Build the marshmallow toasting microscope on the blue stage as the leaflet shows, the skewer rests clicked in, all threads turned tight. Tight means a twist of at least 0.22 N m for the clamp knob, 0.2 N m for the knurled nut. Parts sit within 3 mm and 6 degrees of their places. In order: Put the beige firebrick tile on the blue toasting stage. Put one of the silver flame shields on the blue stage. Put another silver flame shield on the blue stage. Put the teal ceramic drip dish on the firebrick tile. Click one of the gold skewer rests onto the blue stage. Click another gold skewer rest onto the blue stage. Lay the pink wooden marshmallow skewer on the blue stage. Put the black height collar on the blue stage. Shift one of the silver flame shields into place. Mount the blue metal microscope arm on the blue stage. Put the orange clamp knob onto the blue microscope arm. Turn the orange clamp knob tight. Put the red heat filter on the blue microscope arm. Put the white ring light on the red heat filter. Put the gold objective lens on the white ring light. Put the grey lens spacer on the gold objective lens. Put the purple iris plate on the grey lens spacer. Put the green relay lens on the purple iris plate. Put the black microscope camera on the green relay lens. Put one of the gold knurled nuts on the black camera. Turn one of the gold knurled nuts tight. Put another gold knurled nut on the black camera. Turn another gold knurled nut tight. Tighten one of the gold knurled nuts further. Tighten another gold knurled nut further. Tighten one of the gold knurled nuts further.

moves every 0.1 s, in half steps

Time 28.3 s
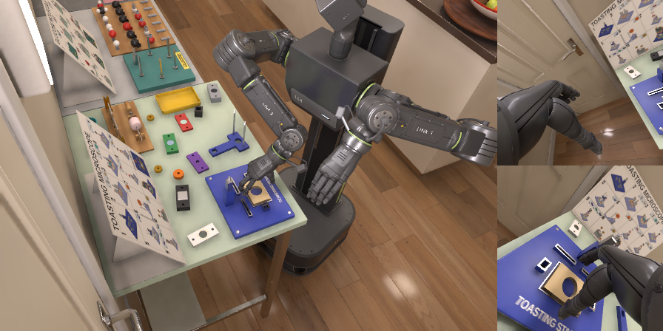C549 R525743437497600506409500458081t513492604i520587605m505588605r492534555l482533550e503665496 L559685396500600500573500568081t513510603i518411604m503410605r489410602l476412586e648665416

R498406504t500515501i500487500m500488500e515436531
R496388506t500512500i500489500m500488500e518426541
R481382511t500513500i500489500m500488500e517418555
R459388520t500514500i500488500m500488500e517412569
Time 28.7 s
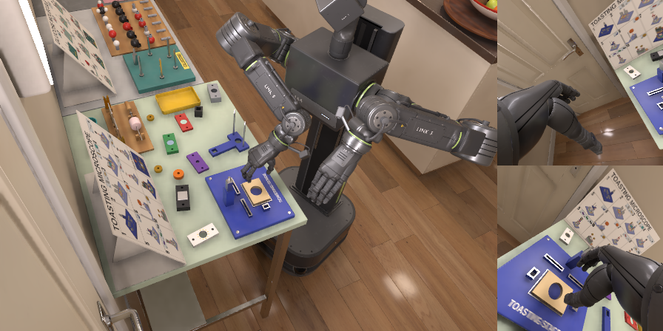C549 R524728438497600505409500458049t513510605i520571606m505571605r492534555l482533550e505653502 L559685396500600500573500568081t513510603i518411604m503410605r489410602l476412586e648665416

R428410535t500513500i500489500m500488500e508414584
R404436547t500510500i500488500m500488500e484436591
R385466559498500498500t500502500i500498500m500498500e458464590
R373488562t502517495i499490498m500492497r500500499l501500499e436490589
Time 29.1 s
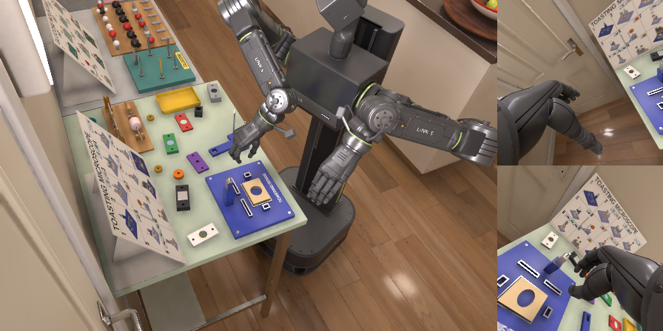C549 R511716444498600505409500458023t513523605i520558606m505558605r492534555l482533550e504642516 L559685396500600500573500568081t513510603i518411604m503410605r489410602l476412586e648665416

R367504564t500502500i500495500m500496500r500499500l501500500e428506587
R367514566t501511496i500492498m500493498r500500499l500500499e428518585
R367520566498500500500t499494502i501501501m500501502r500500501l500500501e432524585
R367522568t500502500i500498500m500499500l500500501e436528585
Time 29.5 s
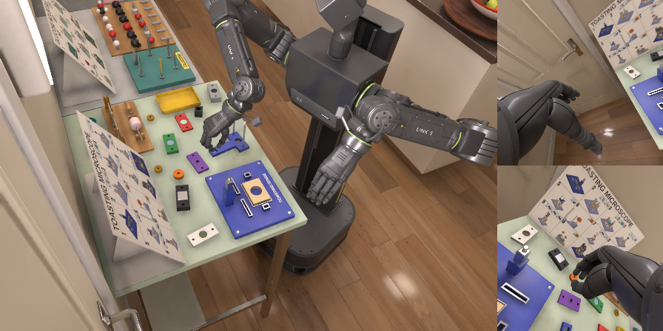C549 R489717453499600504409501458008t513531602i520552604m505553604r492534555l482533550e492644530 L559685396500600500573500568081t513510603i518411604m503410605r489410602l476412586e648665416

R367522566498500500500t501513495i499492498m500493497r500500499l500500498e430544587
R367522566t500496501i500501500m501500500r499500500l500500499e426560589
R365522566t499492502l500500501e424578590
R365522568498500500500m500504502r500500501l500500501e436578589
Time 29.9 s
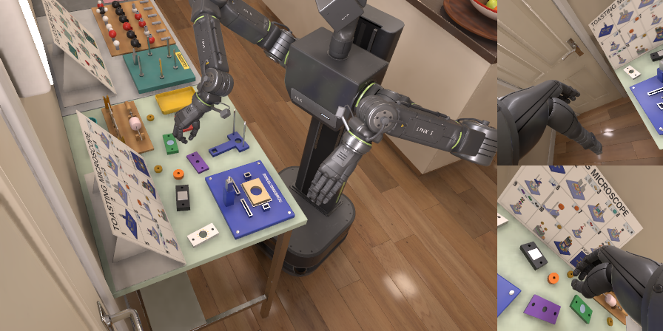C549 R468721463499600503410501457009t513530603i520552605m506552604r491534555l482533549e481652544 L559685396500600500573500568081t513510603i518411604m503410605r489410602l476412586e648665416

R365522568e446578586
R365522568e456580580
R365522566498502502500e462584572
R365522566e469582561
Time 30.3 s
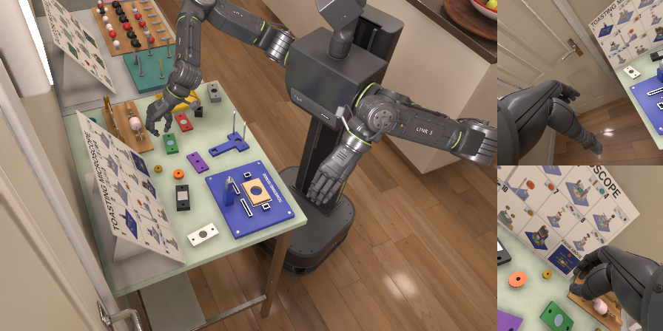C549 R447724473500600502410501457015t512525604i520554605m505553605r492534555l482533550e473665557 L559685396500600500573500568081t513510603i518411604m503410605r489410602l476412586e648665416

R365520566498502500500e475576553
R367520566e482566541
R367520566498500500500e489552529
R371522564e491540516
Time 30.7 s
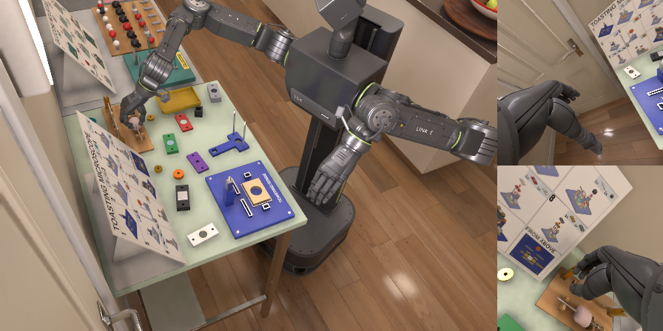C549 R425728483501600502409502458015t512525604i520554605m505553605r492534555l482533550e469676565 L558685396500600500573500568081t513510603i518411604m503410605r489410602l476412586e648665416

R389526555498500502500e494532508
R414528542e494524500
R447522525
hold
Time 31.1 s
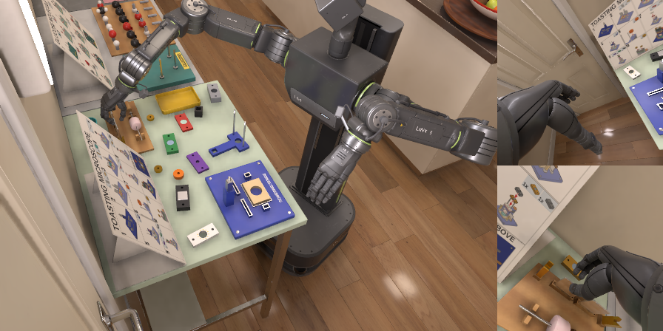C549 R409732491501600501409501458015t512525604i520554605m505553605r492534555l482533550e468680566 L558685396500600500573500568081t513510603i518411604m503410605r489410602l476412586e648665416

hold
hold
hold
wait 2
R504498498
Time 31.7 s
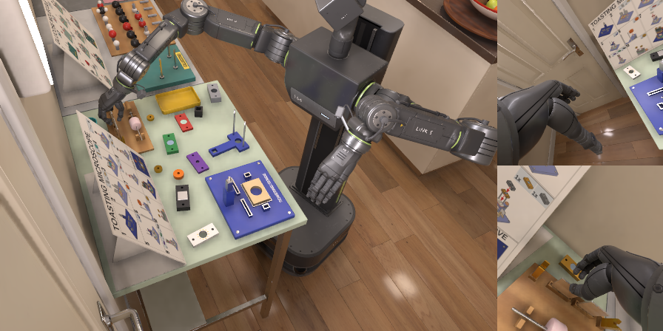C549 R408733491500600501409501458015t512525604i520554605m505553605r492534555l482533550e468681566 L558685396500600500573500568081t513510603i518411604m503410605r489410602l476412586e648665416

hold
R504498498
hold
hold
hold
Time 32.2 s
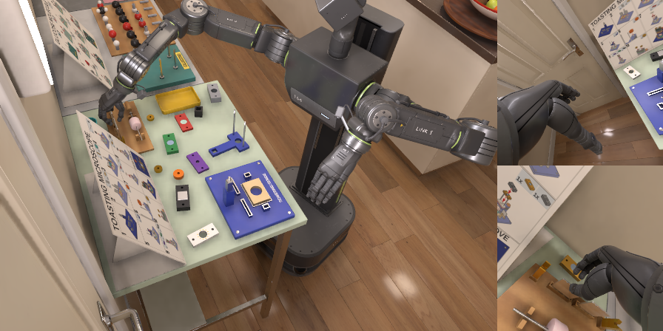C549 R408733491500600501409501458015t512525604i520554605m505553605r492534555l482533550e468681566 L558685396500600500573500568081t513510603i518411604m503410605r489410602l476412586e648665416

R506518500498500502500
R508536500496498506500
R508550500
R506550500
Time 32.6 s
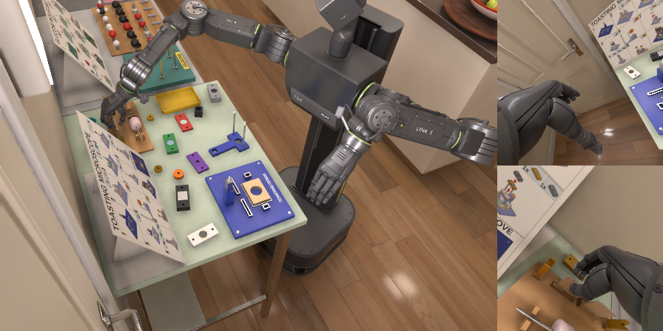C549 R409738491498600500410498457015t512525604i520554605m505553605r492534555l482533550e468682567 L558685396500600500573500568081t513510603i518411604m503410605r489410602l476412586e648665416

R504538500498500502500
hold
hold
R502500502
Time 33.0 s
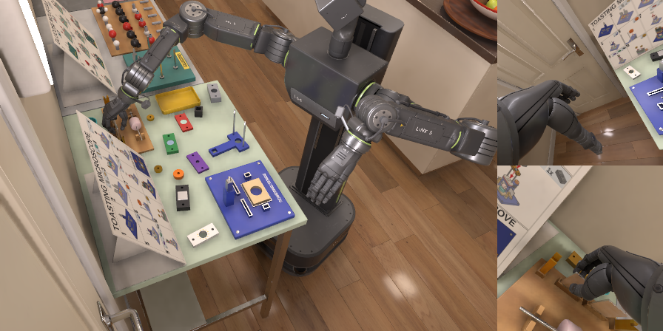C549 R409742491497600499410497457015t512525604i520554605m505553605r492534555l482533550e468684567 L558685396500600500573500568081t513510603i518411604m503410605r489410602l476412586e648665416

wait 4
R500498502
hold
hold
hold
Rt500502500i500498500m500498500
Rt500505500i500496500m500496500
Ri500496500m500496500
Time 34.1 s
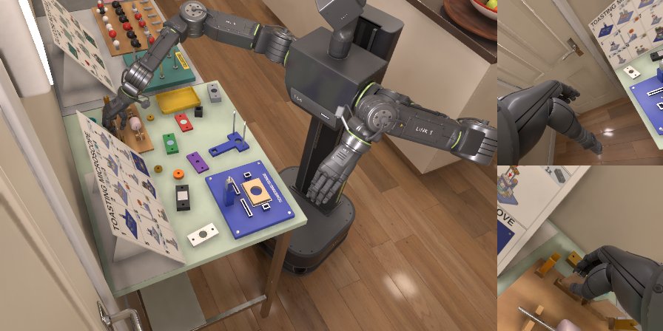C549 R409742491497600499410497457012t513527604i520552605m505552605r492534555l482533550e468684567 L558685396500600500573500568081t513510603i518411604m503410605r489410602l476412586e648665416

Rt500504500i500495500m500496500
Rt500504500i500495500m500496500
Rt500504500i500495500m500496500
Rt500504500i500495500m500496500
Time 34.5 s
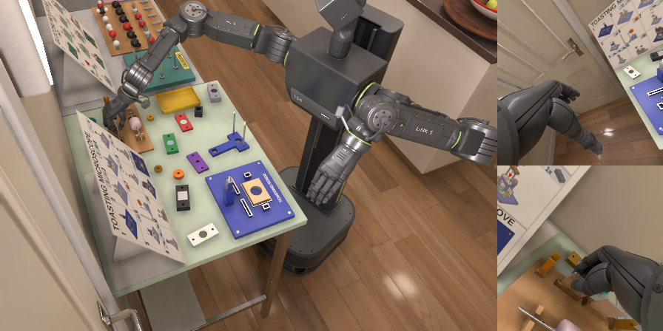C549 R409742491497600499410497457002t513532605i520546606m505547605r492534555l482533550e468684567 L558685396500600500573500568081t513510603i518411604m503410605r489410602l476412586e648665416

Rt500502500m500495500
Rt500503499i499498499m500499499
Rt501507497i499497498m500499498r500500498l500500498
R502498502l501500498
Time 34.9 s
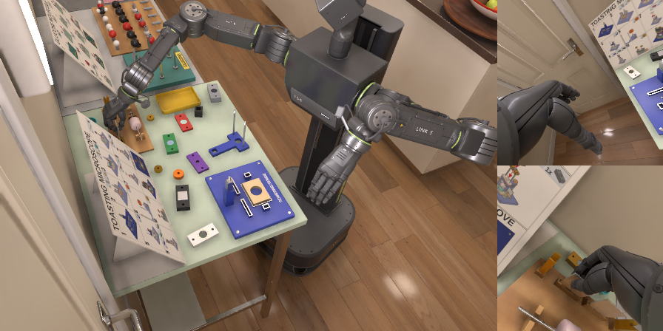C549 R409742491497600499410497457000t513532605i520545605m505545605r492534555l482533549e468684567 L558685396500600500573500568081t513510603i518411604m503410605r489410602l476412586e648665416

R502490502t501508498i499496499m500497499r500500497
R502480502l501500498
R502468500
R502458500r500500498l500500498
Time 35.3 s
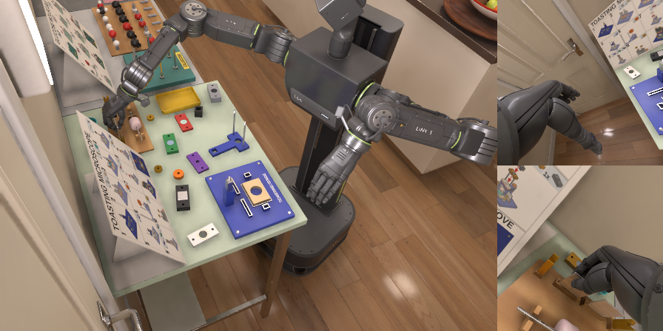C549 R409740491497600499410497457000t513533605i520545606m505545605r492534552l483533547e468684567 L558685396500600500573500568081t513510603i518411604m503410605r489410602l476412586e648665416

R506442500e504480500
R514428501e508470504
R544424496
R576428492r500501499l500501499
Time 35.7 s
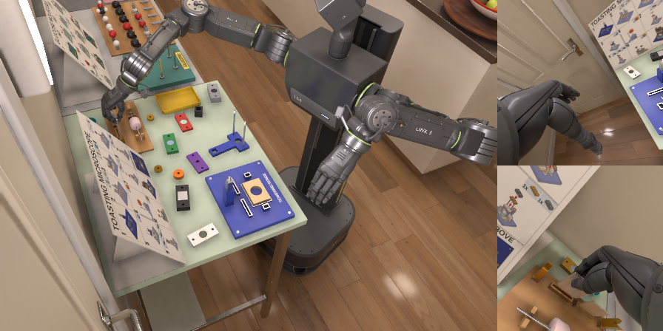C549 R411730491497600499410497457000t513533605i520545606m506546605r492534551l482533546e469680568 L558685396500600500573500568081t513510603i518411604m503410605r489410602l476412586e648665416

R611448487
R631468484
R643482483500500500500
R647488481e508482508
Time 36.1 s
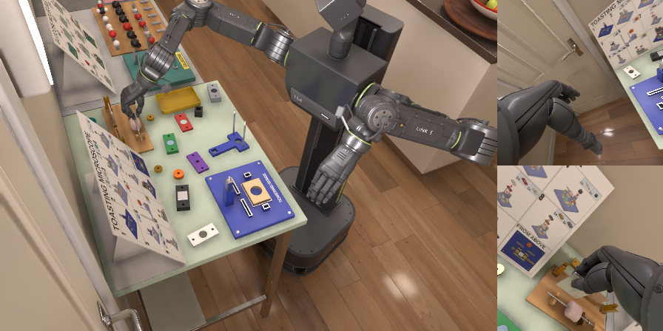C549 R429723488497600498410496457000t513533605i520545606m506546605r492535550l482534545e471677573 L559685396500600500573500568081t513510603i518411604m503410605r489410602l476412586e648665416

R647490481e506476498
R647492479
R648492471e504460464
R646492463e513432443
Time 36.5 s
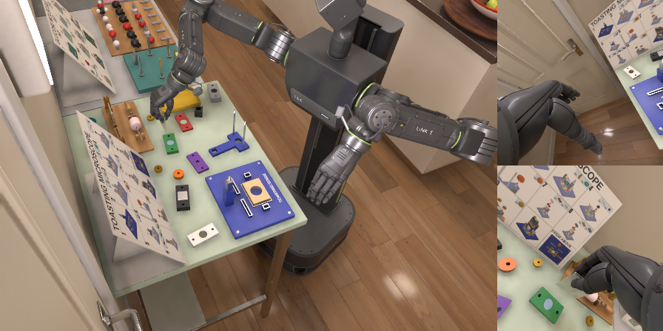C549 R452722484496600498410496457000t513533605i520545606m506546605r492535550l482534545e472673572 L559685396500600500573500568081t513510603i518411604m503410605r489410602l476412586e648665416

R640492453e522412419
R637492444500500500500e535398402
R631492432e548396382
R626492424e558404371
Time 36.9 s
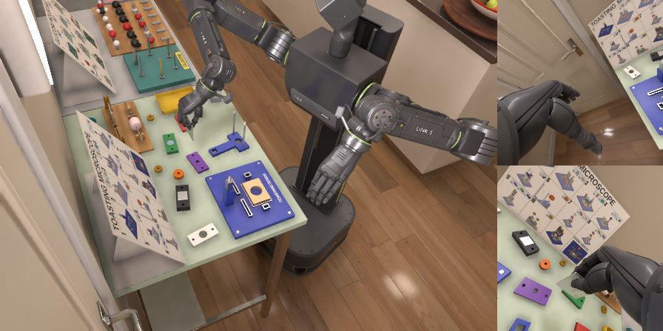C549 R474721475496600498410495457000t513533605i520545606m506546605r492535550l482534545e476659558 L559685396500600500573500568081t513510603i518411604m503410605r489410602l476412586e648665416

R616492413e569416363
R609492405e577432364
R601492397e575454365
R593492388e578470370
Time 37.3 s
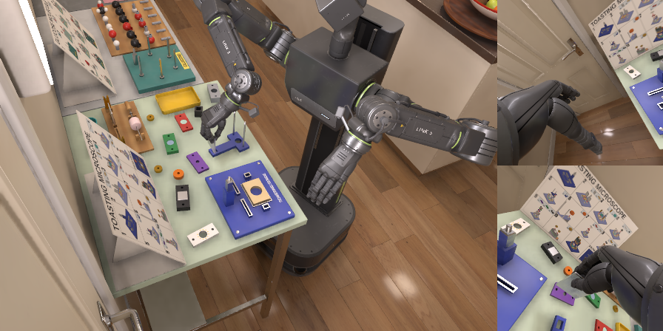C549 R491720461496600499410496458000t513533605i520545606m506546605r492535550l482534545e487646536 L559685396500600500573500568081t513510603i518411604m503410605r489410602l476412586e648665416

R588492384498500500500e576488373
R584492380e574502379
R582492378e572516383
R580492378e567530389
